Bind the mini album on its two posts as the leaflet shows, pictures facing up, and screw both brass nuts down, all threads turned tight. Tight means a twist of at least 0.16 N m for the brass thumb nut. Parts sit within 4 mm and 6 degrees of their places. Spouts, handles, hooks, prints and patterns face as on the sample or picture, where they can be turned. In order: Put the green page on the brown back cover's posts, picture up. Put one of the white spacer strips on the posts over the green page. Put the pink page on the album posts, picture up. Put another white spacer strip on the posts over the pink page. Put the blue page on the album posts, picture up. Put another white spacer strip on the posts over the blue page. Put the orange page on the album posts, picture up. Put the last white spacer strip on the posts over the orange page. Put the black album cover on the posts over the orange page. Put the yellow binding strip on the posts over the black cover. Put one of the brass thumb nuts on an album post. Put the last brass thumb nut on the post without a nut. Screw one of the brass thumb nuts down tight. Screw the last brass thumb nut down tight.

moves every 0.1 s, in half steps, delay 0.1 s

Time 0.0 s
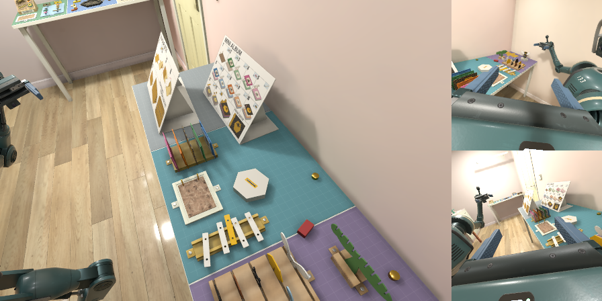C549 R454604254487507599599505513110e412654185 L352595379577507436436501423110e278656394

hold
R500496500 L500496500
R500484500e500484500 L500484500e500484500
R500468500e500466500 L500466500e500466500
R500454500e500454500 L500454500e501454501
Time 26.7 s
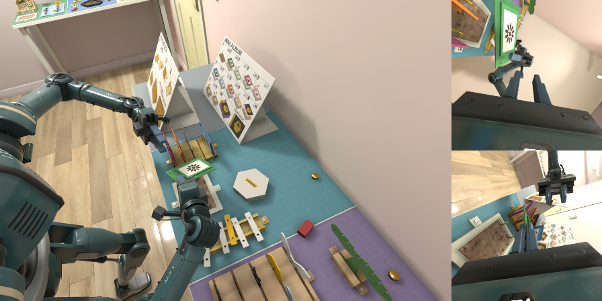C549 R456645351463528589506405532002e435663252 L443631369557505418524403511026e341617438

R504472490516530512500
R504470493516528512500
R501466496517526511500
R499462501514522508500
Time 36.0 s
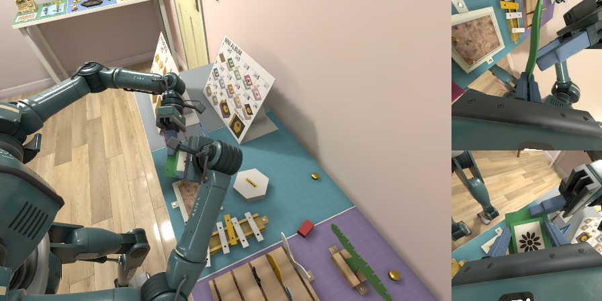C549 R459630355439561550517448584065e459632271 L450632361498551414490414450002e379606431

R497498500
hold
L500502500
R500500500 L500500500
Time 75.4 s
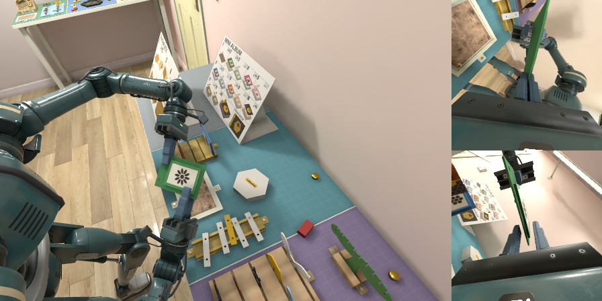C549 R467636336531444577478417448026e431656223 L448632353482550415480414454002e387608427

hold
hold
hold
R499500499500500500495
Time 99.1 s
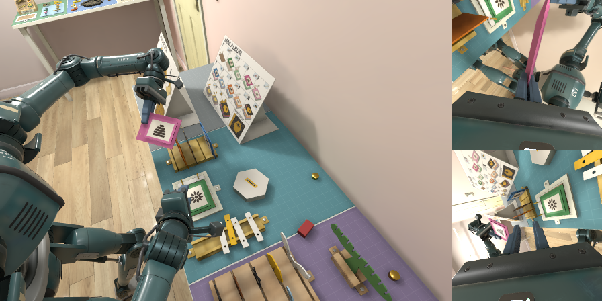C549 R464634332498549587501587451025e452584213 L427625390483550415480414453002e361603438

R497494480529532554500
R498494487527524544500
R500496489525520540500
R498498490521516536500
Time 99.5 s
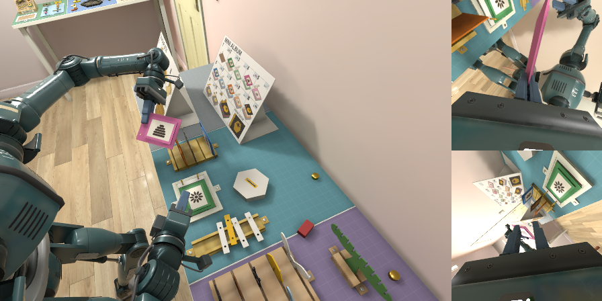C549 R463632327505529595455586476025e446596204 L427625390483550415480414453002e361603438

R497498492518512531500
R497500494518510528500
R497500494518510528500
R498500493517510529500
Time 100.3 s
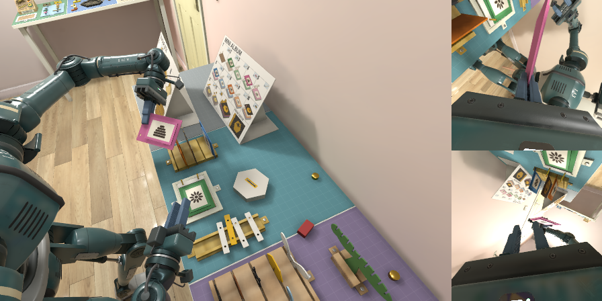C549 R463631324513507599419558506025e436620198 L428625389483550415480414453002e362603438

R497502494524506536500 L512502476
R496502493533506550500 L519502463
R495506490540504565500 L525500450
R496508493545500572500 L528500444
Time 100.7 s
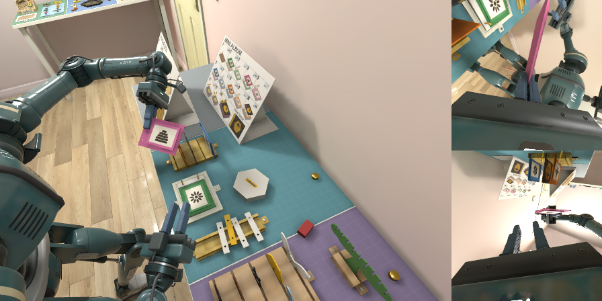C549 R462632323517493598407530519025e427634198 L430626383483550415480414453002e365604437

R496508496546496571500 L528502444
R493510499545490569500 L526502445
R493512502545486569500 L526502445
R494512503545480569500 L526502445e536498485
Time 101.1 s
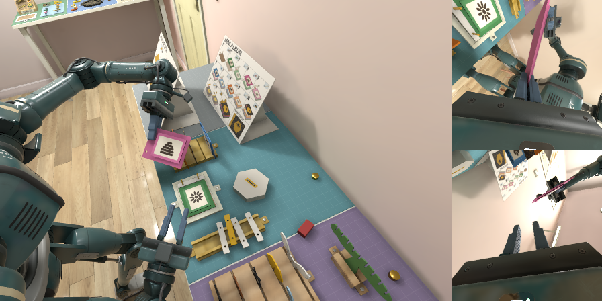C549 R461634321524472593405473516025e413651204 L436626371483550415480414453002e373604435

R495510506545476566500 L528502444e538494483
R495510509543474565500 L526500445
R495510511542470567500 L524500448
R496510513540468562500 L521500457
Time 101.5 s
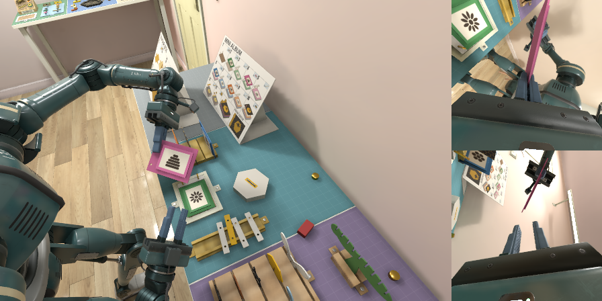C549 R460636322528455585431429486025e409658210 L442626359483550415480414453002e381604431

R498508511537468557500 L517502467
R499506510530474544500 L509502484
R500504508521482530500
R500504506510490515500
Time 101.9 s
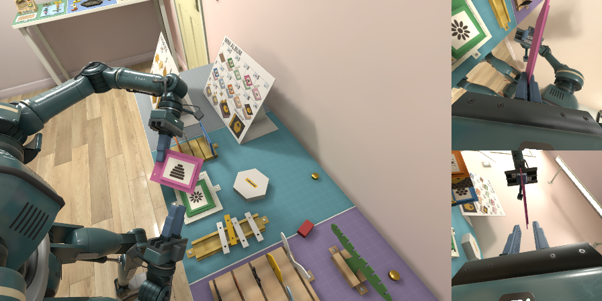C549 R460638324531445578471417453025e410661215 L446627352483550415480414453002e386604428

hold
hold
hold
hold
hold
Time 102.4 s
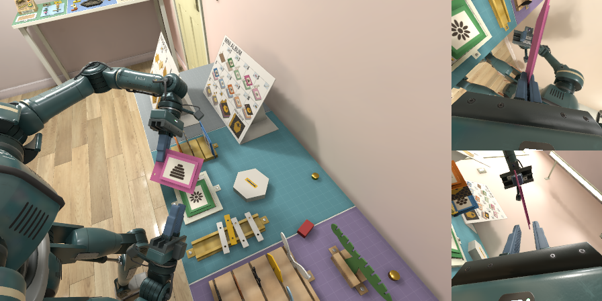C549 R460638325532444576478417448025e411662216 L446627352483550415480414453002e386604428

hold
R503488508493500502500
R508478521487502505500
R509474525487502505500
R509478525490500502500
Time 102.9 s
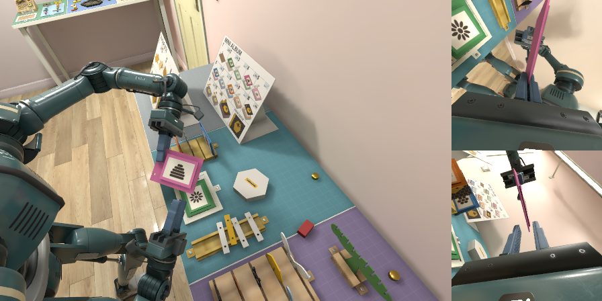C549 R461635328533449579480414453025e411662216 L446627352483550415480414453002e386604428

R512480525494500500500
R512482525
R509484525
R506488522
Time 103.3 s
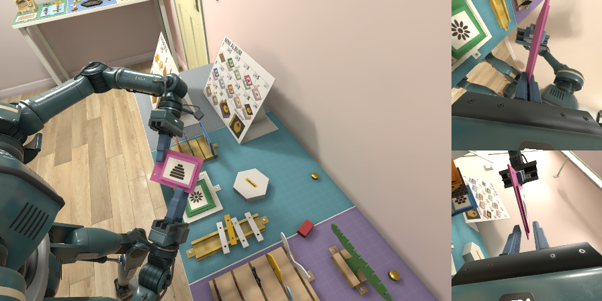C549 R463631333534452581480412456025e414664220 L446627352483550415480414453002e386604428

R505492513
hold
hold
R500500500
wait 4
R503498503503500500500
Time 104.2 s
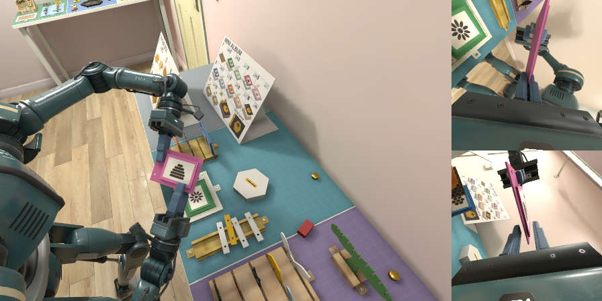C549 R464630336534452581480412456025e415665224 L446627352483550415480414453002e386604428

R504496504
R504498504503500500500
hold
hold
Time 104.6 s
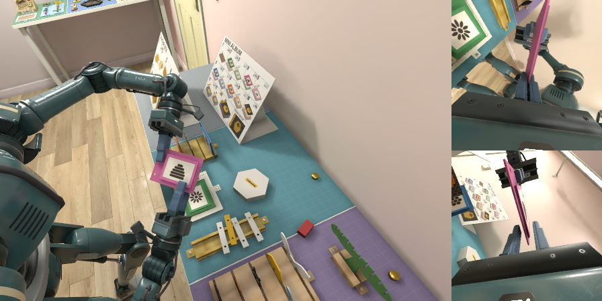C549 R465630336534450580480413454025e416665225 L446627352483550415480414453002e386604428

hold
R500500500500500500495
hold
R500500500500500500495
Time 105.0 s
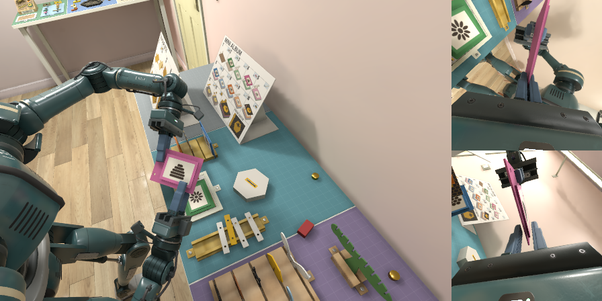C549 R465630336534450580480413454020e416665225 L446627352483550415480414453002e386604428

hold
R500500500500500500495
hold
R500500500500500500497
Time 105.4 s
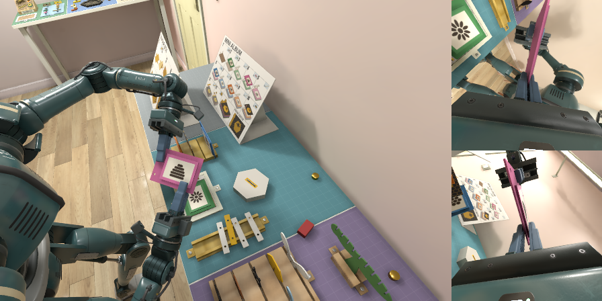C549 R465630336534450580480413454011e416665225 L446627352483550415480414453002e386604428

hold
R500500500500500500497
hold
hold
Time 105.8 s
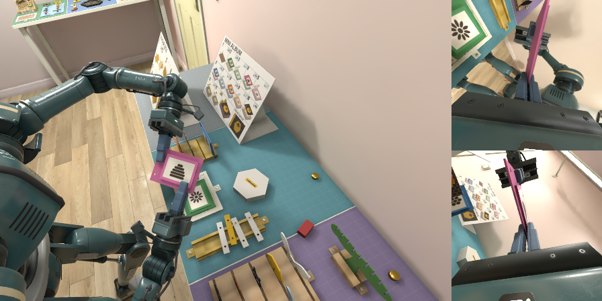C549 R465630336534450580480413454005e416665225 L446627352483550415480414453002e386604428

R500500500500500500505
hold
hold
hold
hold
L500500500499500501524
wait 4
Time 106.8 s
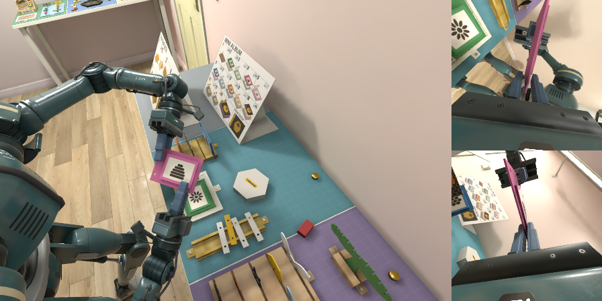C549 R465630336534450580480413454005e416665225 L446627352483549415481413454024e386604428

hold
L502496507
L504486523
L507478537
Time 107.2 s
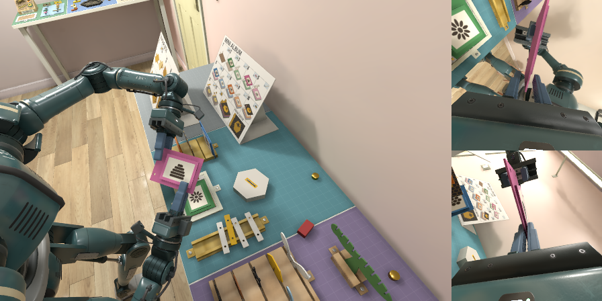C549 R465630336534450580480413454005e416665225 L446626353482549415481413454026e386604428

L509474544
Re508492494 L507480534
Re521484489 L503490517
R500502500e531478485
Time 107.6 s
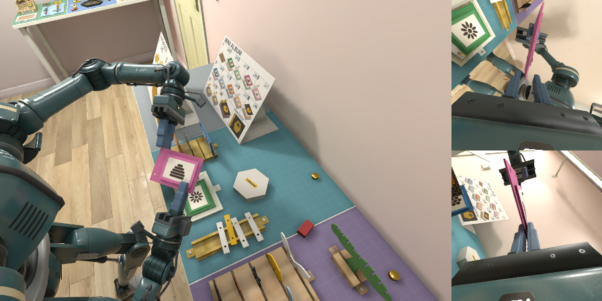C549 R465630336534450580480413454005e416665224 L447622361483549415481413454026e385602429

Re536474485
Re539470485
R499500499e541468486
Re542466487
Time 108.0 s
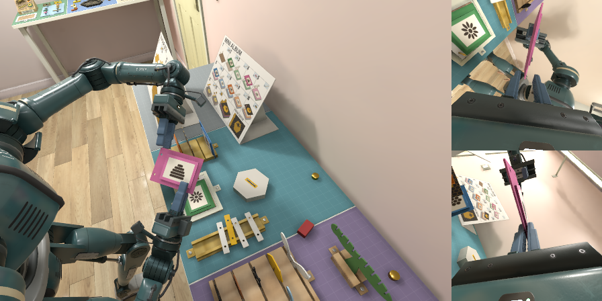C549 R465630336534450580480413454005e424659221 L447621361483549415481413454026e385602429

Re543464489
Re545460493
R500504500499500501500e537466496 L500498503
R501510501494506503500e510490498 L503492514
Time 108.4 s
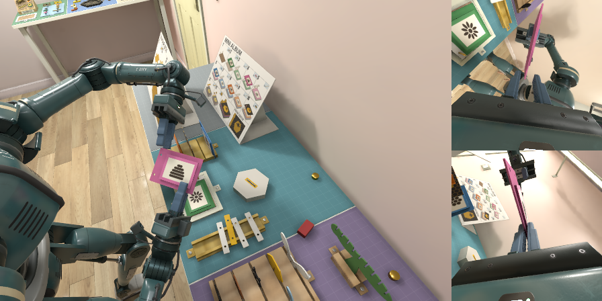C549 R465629336534450579480414454005e433652219 L447621361483549415481413454026e385602429

R500516503490514505500e482518502 L503490520500500497500
R497522506488522507500e462536508 L502492513501502496500
R497528506486526509500 L502498504501504493500
R497530506485528510500 L500502500502506489500
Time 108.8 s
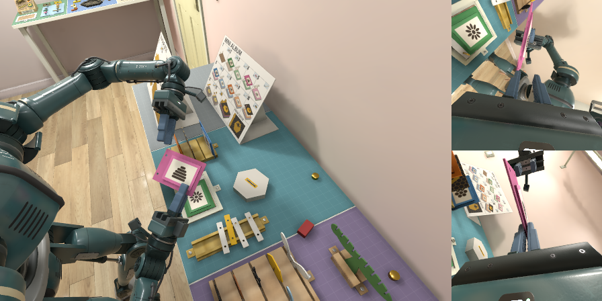C549 R465634337546458578479409463005e431654219 L448620364483550415479414454026e384601429

R497532506483528509500 L499506499502508483500
R497532503483530509500 L500510497501510479500
R497532503483530509500 L498516496501510476500
R499532504482528511500 L497522494503512473500
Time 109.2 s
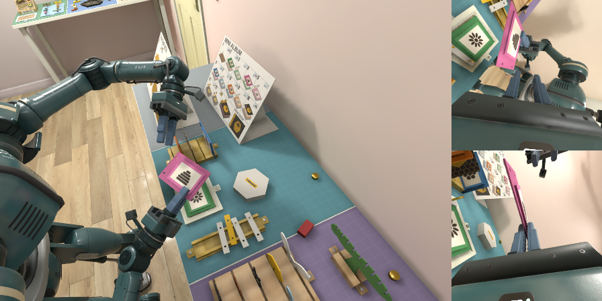C549 R464641338565471571480404479005e421662224 L448622363484553417464418455026e384602429

R497532503482528511500 L497526492505514472500
R496532502482530511500 L497534489503514470500
R496532502482530511500 L494540486502514469500
R497532503482528511500 L492548485502512469500
